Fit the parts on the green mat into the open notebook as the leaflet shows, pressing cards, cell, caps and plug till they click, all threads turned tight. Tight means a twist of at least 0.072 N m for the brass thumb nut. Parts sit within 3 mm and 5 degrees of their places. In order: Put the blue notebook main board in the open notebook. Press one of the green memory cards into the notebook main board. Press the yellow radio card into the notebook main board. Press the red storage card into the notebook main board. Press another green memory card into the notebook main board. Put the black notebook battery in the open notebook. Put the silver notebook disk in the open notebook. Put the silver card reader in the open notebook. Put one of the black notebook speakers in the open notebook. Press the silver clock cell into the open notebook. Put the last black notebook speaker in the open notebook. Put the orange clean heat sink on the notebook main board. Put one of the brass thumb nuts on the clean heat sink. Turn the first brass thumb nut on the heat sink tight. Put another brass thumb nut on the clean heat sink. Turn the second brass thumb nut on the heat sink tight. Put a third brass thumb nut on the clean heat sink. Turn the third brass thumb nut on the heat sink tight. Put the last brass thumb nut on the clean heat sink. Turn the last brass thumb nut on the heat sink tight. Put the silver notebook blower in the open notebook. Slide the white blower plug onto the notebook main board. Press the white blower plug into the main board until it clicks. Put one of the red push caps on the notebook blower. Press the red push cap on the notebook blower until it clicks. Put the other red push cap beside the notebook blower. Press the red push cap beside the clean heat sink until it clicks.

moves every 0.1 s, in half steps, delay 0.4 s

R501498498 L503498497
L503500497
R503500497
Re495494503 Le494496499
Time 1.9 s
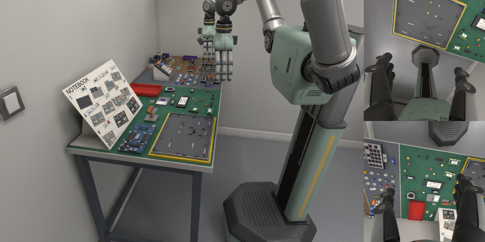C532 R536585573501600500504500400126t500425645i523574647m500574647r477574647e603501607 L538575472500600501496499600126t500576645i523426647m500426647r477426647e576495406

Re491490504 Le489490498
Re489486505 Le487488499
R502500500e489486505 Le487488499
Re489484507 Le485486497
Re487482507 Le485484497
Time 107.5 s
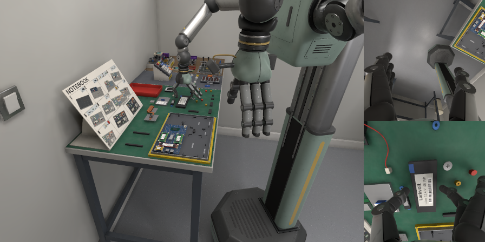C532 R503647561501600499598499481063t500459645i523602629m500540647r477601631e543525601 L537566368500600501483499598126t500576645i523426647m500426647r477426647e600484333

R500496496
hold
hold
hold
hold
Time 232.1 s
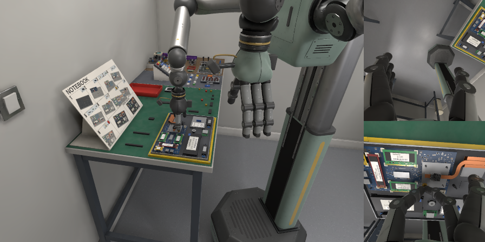C532 R498642472500600500484500599000t500492645i523591638m500506647r477591638e505522530 L538566368500600501483499598126t500576645i523426647m500426647r477426647e600484333

R502520504498544500500m500496499e503542514
R504518502498588498500e506546518
R504518502500606498500m500496500
R504518502500614498500
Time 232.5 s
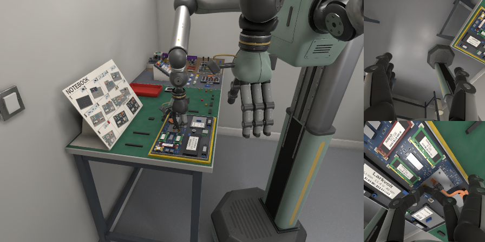C532 R498643472500600500432500573000t500492645i523591638m500505645r477591638e505524530 L538566368500600501483499598126t500576645i523426647m500426647r477426647e600484333

R504518502500614498500
R504516502500612500500t500504499
R504516502500614500500m500495500e509538511
R504518502498612500500e507528505
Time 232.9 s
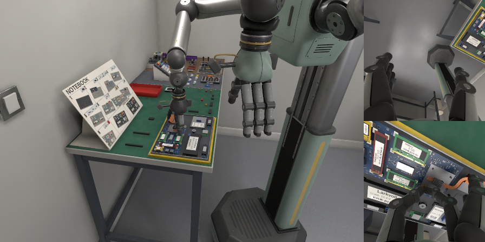C532 R498643472500600500488500599000t500492645i523591638m500505645r477591638e506531534 L538566368500600501483499598126t500576645i523426647m500426647r477426647e600484333

R504518502500614500500
R504518502500612498500
R502518502500614498500
R502518502500612500500
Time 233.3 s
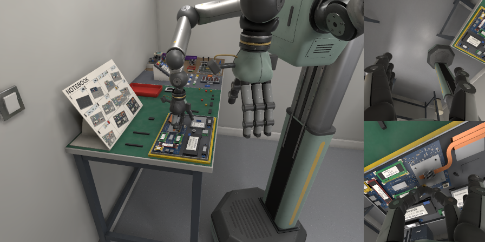C532 R498643472500600500566500575000t500492645i523591638m500505645r477591638e507537537 L538566368500600501483499598126t500576645i523426647m500426647r477426647e600484333

R502518502500612500500e511530505
R502518504500612500500e504512500
R502518504500612500500e502508498
R500516504500612500500e502508498
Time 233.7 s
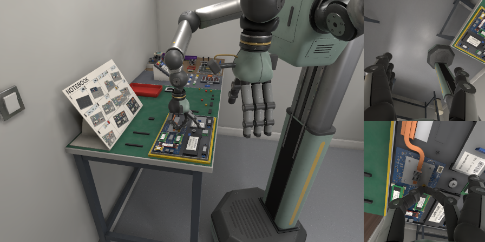C532 R498643472501600500600499500000t500492645i523591638m500505645r477591638e509543539 L538566368500600501483499598126t500576645i523426647m500426647r477426647e600484333

R500516504500612500500e504512498
R500518504500612500500e501506494
R501518506500614500500e504510496
R501516506500612500500e504512498
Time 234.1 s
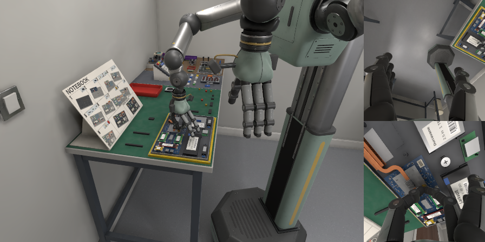C532 R498643472500600500567500426000t500491645i523591638m500504644r477591638e509544539 L538566368500600501483499598126t500576645i523426647m500426647r477426647e600484333

R503516506500612498500e502508498
R503518506500606498500e500502496
R503518508502568500500
R505516508502526500500
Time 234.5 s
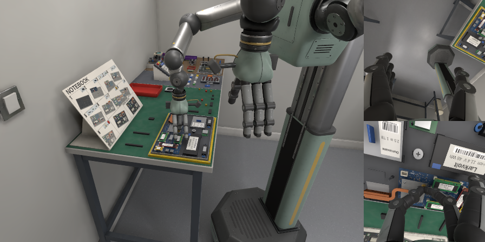C532 R498643472500600500491500400000t500491645i523591638m500504645r477591638e509544539 L538566368500600501483499598126t500576645i523426647m500426647r477426647e600484333

hold
hold
R503504508
R503494508500494500500t500503499i500502498m500499501r500503498e494480499
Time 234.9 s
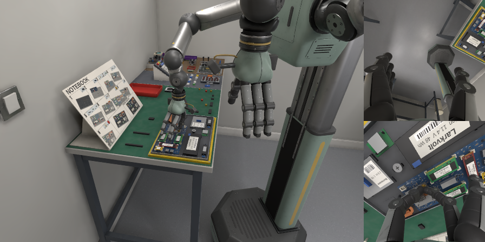C532 R498643472500600500436500423000t500491645i523591638m500504645r477591638e509543539 L538566368500600501483499598126t500576645i523426647m500426647r477426647e600484333

R503492506500456500500t500499499i500508494m500502500r500508495e489464491
R502494502500414500500t500497499i500511492m500505500r500511492e489462487
R504496500500394500500t500497500r500509493
R502498502500390500500t500502500i500505496m500499500
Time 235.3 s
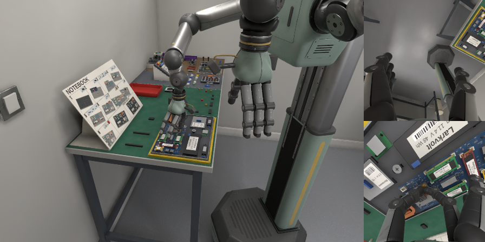C532 R498643472500600500436500423000t500491645i523591638m500505646r477591638e509542539 L538566368500600501483499598126t500576645i523426647m500426647r477426647e600484333

R500498502500390500500t500504500m500496500
R500500502498390500500t500505500
R500500504498392500500t500501500m500499500
R502500504500392500500t500504499i500498502m500495498r500499501
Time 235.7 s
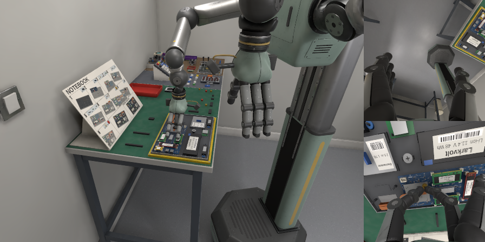C532 R498642472500600500495500400002t500489645i523601630m500509646r477601631e507535536 L538566368500600501483499598126t500576645i523426647m500426647r477426647e600484333

R502498500500388500500i500496503r500497503
R502498500500390500500t500504498i500495504r500496504e496470478
R502498502500390500500i500496503m500495498r500496504
R502498502500392500500i500494504
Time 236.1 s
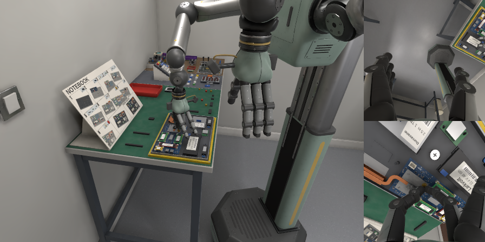C532 R498642472500600499571499429000t500492645i523603629m500507647r477602630e506529535 L538566368500600501483499598126t500576645i523426647m500426647r477426647e600484333

R502500502498390500500i500494505r500498502e499490492
R500498502498390500500i500494504e500506504
R500500504500390500500t500503499r500499501
R502500504500390502500i500499501e500498496
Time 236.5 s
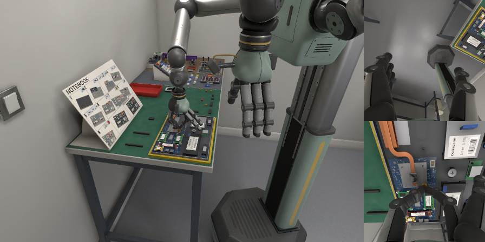C532 R499642472501600500600499506000t500493645i523598633m500507646r477598634e505523530 L538566368500600501483499598126t500576645i523426647m500426647r477426647e600483333

R502498502498390502500i500499500e500504504
R502498502500390500500i500499500e500504496
R502498502500390500500i500499500e499504494
R502502502500398500500
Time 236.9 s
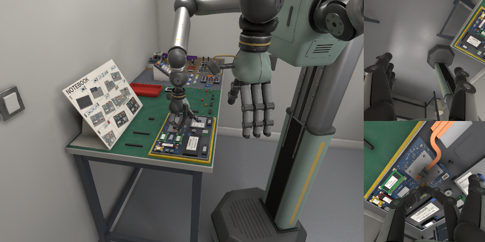C532 R498642472501600500563500578000t500492645i523591638m500507646r477596635e505522530 L538566368500600501483499598126t500576645i523426647m500426647r477426647e600484333

R502514502500438500500m500496498e502514496
R500524502500486500500e505542508
R502524504498544500500t500502498e506548516
R504522504498590500500e506544516
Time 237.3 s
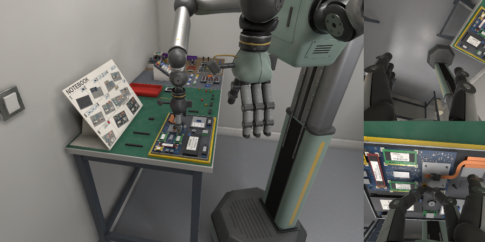C532 R498642472501600500484500599000t500492645i523590638m500507646r477596635e505522529 L538566368500600501483499598126t500576645i523426647m500426647r477426647e600484333

R504522504500608498500t500503499
R504520502500612498500m500496501
R504520502500612498500
R506518501500604498500
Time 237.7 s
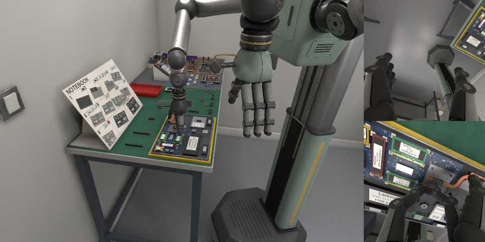C532 R498643472500600499489501599000t500492644i523591638m500506644r477596635e505528533 L538566368500600501483499598126t500576645i523426647m500426647r477426647e600484333

R506506503500566500500t500502500i500503498m500499502r500502498
R506496501500526500500t500501500i500512491m500506503r500507494
R506506501m500503502
R506520501500510500500t500505498i500505497m500499500r500504496
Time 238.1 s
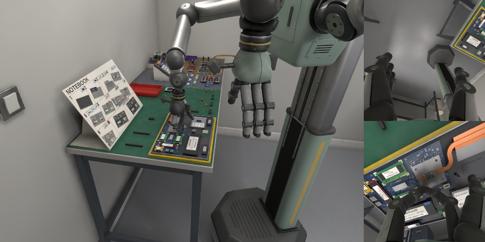C532 R498643472500600500565500576000t500492645i523591638m500505643r477596635e507536536 L538566368500600501483499598126t500576645i523426647m500426647r477426647e600484333

R506522503500548500500i500496503r500499500
R504520502498588500500i500494505r500497503
R504520502498608498500r500494505
R504520502500612498500i500495503
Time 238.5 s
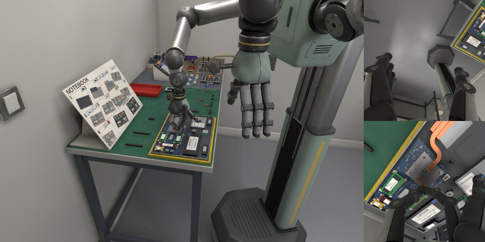C532 R498643472500600500579500561000t500491645i523601631m500506644r477601631e507537537 L538566368500600501483499598126t500576645i523426647m500426647r477426647e600484333

R504520502500612498500i500496503e510532501
R504516504500604500500e508524501
R504494504500566500500t500502499i500502499m500502503r500501499e498494498
R504474504500526498500t500499500i500507495m500505504r500506495e490466497
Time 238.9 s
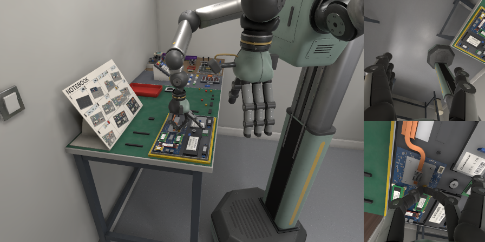C532 R498644472500600499600500501000t500491645i523596635m500504643r477597634e509543539 L538566368500600501483499598126t500576645i523426647m500426647r477426647e600484333

R502474502t500497500i500509492m500505502r500508493e489466495
Rr500507494e496486498
hold
Ri500502498
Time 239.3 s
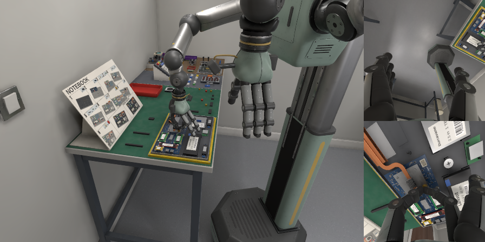C532 R498642472500600500583500444000t500491645i523594636m500506645r477594636e508541539 L538566368500600501483499598126t500576645i523426647m500426647r477426647e600484333

R502498502i500502498
hold
Ri500505496
hold
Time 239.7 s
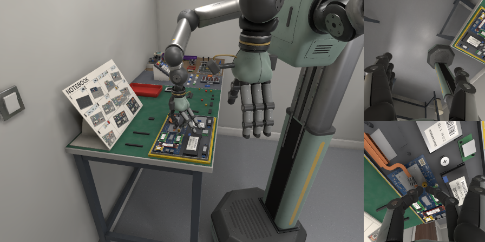C532 R498640472501600500583499443004t500488645i523598633m500510647r477602630e508539539 L538566368500600501483499598126t500576645i523426647m500426647r477426647e600484333

hold
hold
Ri500502498
hold
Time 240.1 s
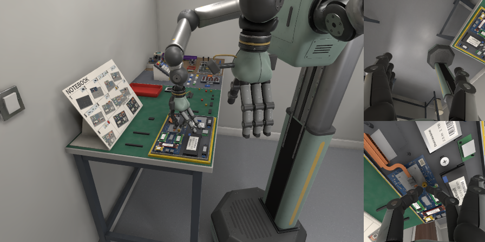C532 R498640472501600500582499443005t500488645i523598633m500510647r477602629e508539539 L538566368500600501483499598126t500576645i523426647m500426647r477426647e600484333

hold
R502476502i500502498e494474499
R505454510t500498500i500503497m500502500e490454505
R516458541500504500500t500495500m500505500e498464538
R532480575500506500500t500492500m500508500e511488575
